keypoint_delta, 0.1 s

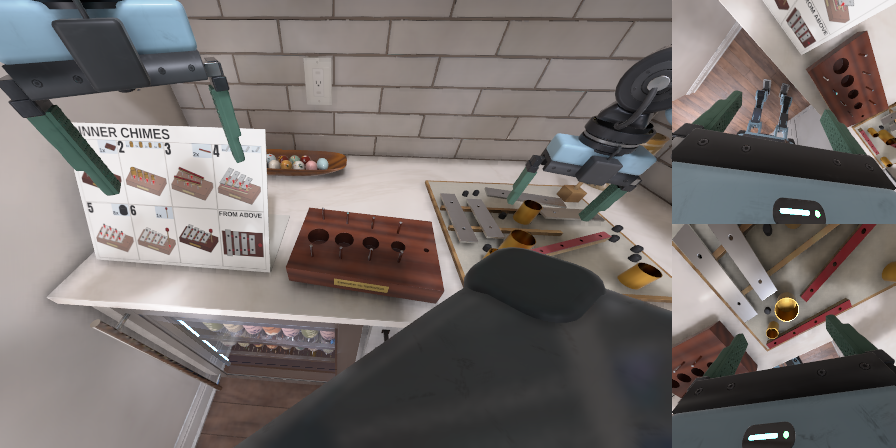R 406 275 328, 0 100 2, 92 1 -39, 110. L -166 120 211, 0 100 0, 86 0 51, 110. Base. Camera 439, 0 71 71, 100 0 0

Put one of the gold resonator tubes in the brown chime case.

R504509502500500500498499496 L500500500 B500500500
